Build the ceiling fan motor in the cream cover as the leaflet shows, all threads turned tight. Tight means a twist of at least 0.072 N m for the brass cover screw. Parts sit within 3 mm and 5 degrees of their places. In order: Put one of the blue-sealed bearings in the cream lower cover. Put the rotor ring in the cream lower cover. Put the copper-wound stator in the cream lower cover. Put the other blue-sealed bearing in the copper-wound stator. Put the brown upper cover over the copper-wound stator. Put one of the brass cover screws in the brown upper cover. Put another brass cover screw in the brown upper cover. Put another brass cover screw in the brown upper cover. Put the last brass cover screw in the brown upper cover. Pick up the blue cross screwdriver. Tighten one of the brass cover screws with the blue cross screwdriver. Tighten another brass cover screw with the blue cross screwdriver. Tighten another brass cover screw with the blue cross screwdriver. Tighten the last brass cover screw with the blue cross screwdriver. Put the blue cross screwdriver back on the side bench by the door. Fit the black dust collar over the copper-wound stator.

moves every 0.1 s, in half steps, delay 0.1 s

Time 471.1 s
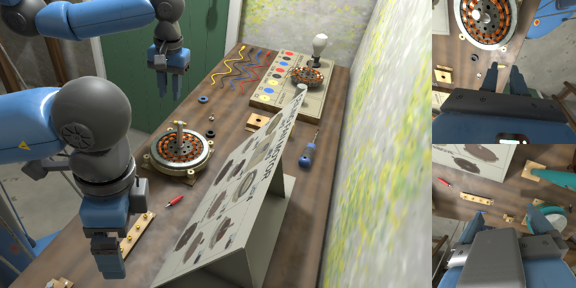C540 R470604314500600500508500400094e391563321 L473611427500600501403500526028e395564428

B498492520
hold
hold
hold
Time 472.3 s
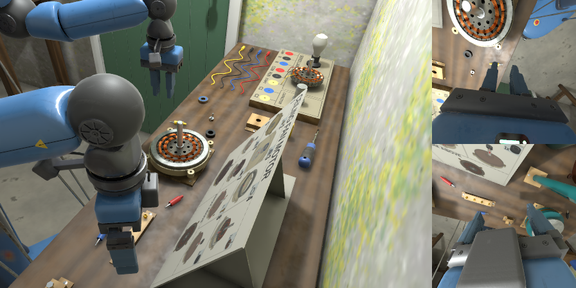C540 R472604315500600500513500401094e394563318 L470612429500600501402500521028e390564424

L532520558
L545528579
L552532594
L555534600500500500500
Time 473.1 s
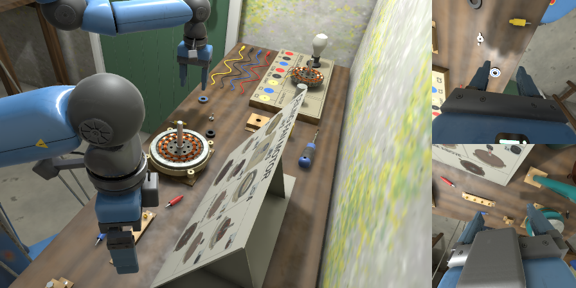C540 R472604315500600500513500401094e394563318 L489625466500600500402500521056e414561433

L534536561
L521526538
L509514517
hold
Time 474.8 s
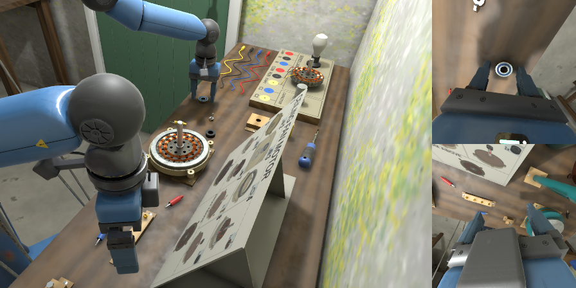C540 R472604315500600500513500401094e394563318 L496645478500600500402500521056e432552445

L498500498
L498500498500500500460
L498500500500500500460
L500500500500500500460
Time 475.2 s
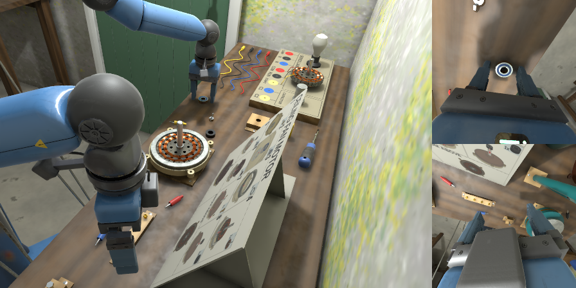C540 R472604315500600500513500401094e394563318 L496645478500600500402500521056e432552445

hold
L500498500500500500460
L500498500500500500464
hold
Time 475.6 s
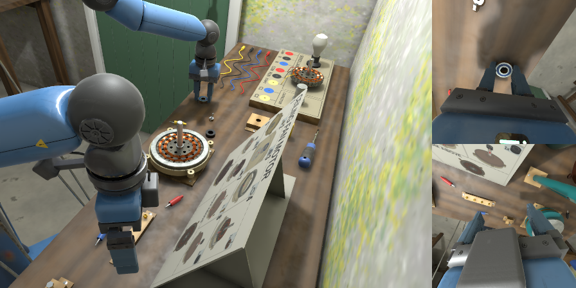C540 R472604315500600500513500401094e394563318 L496645478500600500402500521034e432552445

hold
L500490500
L498474496
L496448476
L491424451
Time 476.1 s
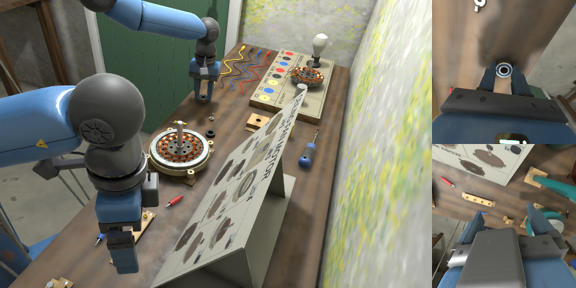C540 R472604315500600500513500401094e394563318 L496643478500600500402500521034e430553444

L486422421
L481430398
L480440386
L478448382
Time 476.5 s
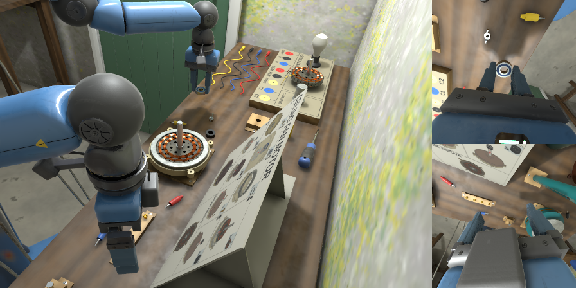C540 R472604315500600500513500401094e394563318 L493626462500600501402500521034e419559434

L478452382
L478454380
L479458378
L479462378
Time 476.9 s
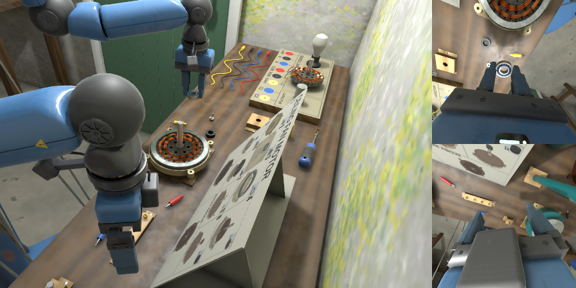C540 R472604315500600500513500401094e394563318 L489615436500600501402500521034e409562426

L479468378
L480476386
L486486413
L492496443
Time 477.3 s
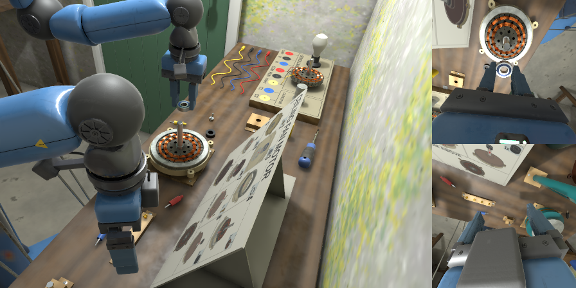C540 R472604315500600500513500401094e394563318 L484608410500600501402500521034e406563422

L496500472
hold
L500500498
hold
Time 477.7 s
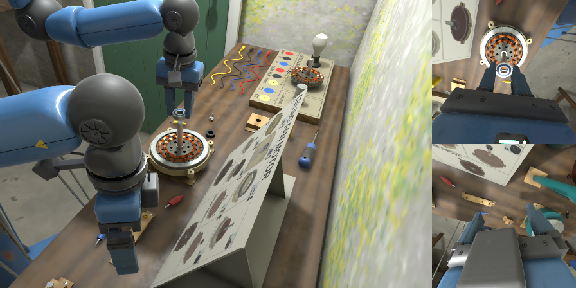C540 R472604315500600500513500401094e394563318 L483608403500600500402500521034e406563421

hold
hold
L500506502
L500514504
L500520504
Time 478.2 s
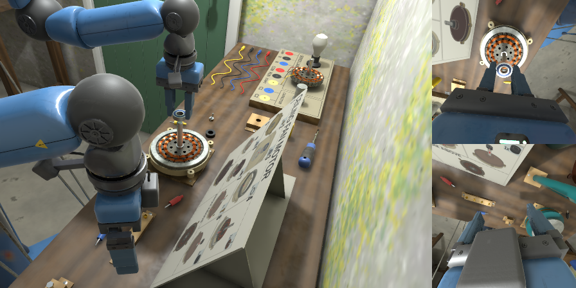C540 R472604315500600500513500401094e394563318 L483609403500600500402500521034e406563421

L498522502
L498520502
L500516500
L500512500
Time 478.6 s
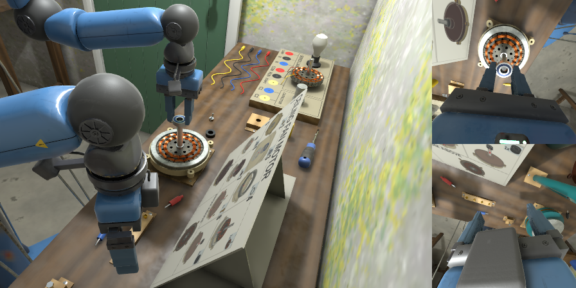C540 R472604315500600500513500401094e394563318 L483613403500600500402500521034e405563421

L500510500
L500510500
hold
hold
hold
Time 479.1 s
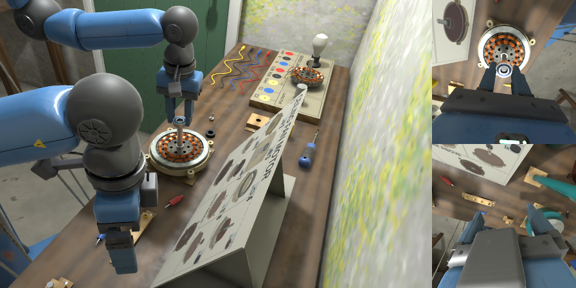C540 R472604315500600500513500401094e394563318 L483614403500600500402500521034e406563421

L498504500
L498502500500500500510
L500500500
hold
hold
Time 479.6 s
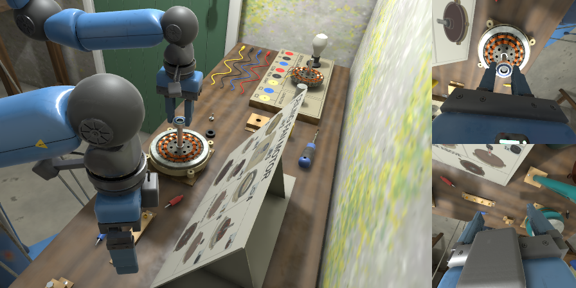C540 R472604315500600500513500401094e394563318 L483614403500600500402500521034e405563421

hold
hold
L500498500
L500488500
L500480500500500500476
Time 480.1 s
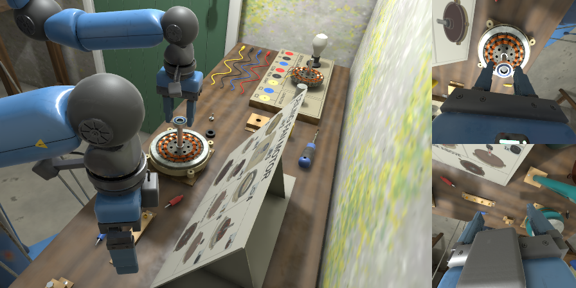C540 R472604315500600500513500401094e394563318 L483614403500600500402500521044e405563421

L498486500
L498494500
hold
hold
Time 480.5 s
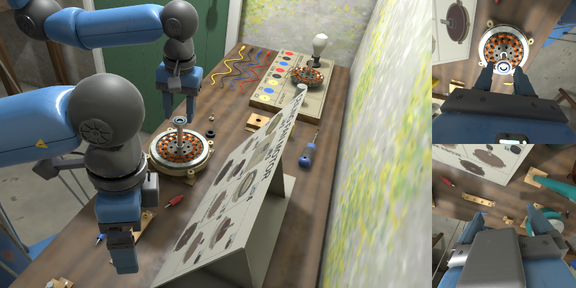C540 R472604315500600500513500401094e394563318 L483611403500600500402500521044e405563421

hold
hold
L500506500
L502512500
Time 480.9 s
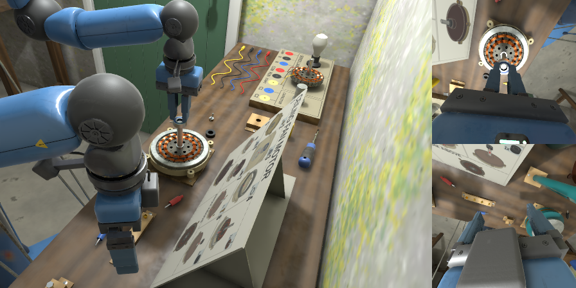C540 R472604315500600500513500401094e394563318 L483611403500600500402500521020e405563421

L500520500
L500526500
L498534502
L498544502
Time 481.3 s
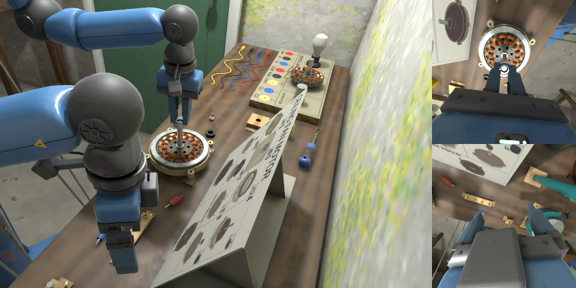C540 R472604315500600500513500401094e394563318 L483614403500600500402500521020e406563421

L500548502
L500550502
L498548500
L498548500
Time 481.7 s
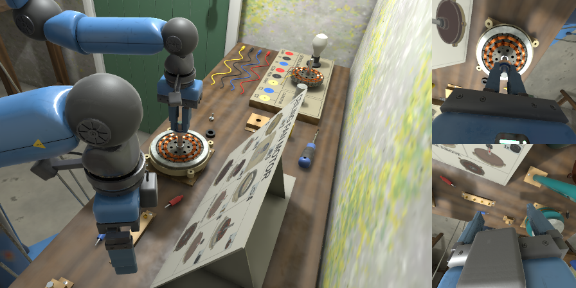C540 R472604315500600500513500401094e394563318 L483620403500600500402500521020e405563421

L498546502
L498546502
L498542502
L498536502
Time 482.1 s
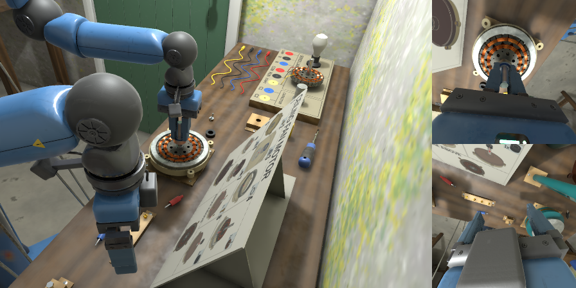C540 R472604315500600500513500401094e394563318 L483627403501600500402500521020e405563421

L498532500
L500530500
L500528502
L500532502
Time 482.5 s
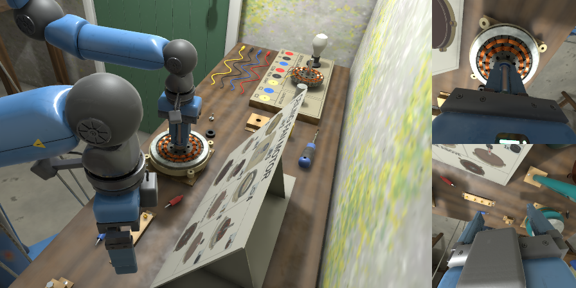C540 R471604315500600500513500401094e394563318 L483630403500600500402500521020e406563421

hold
hold
hold
hold
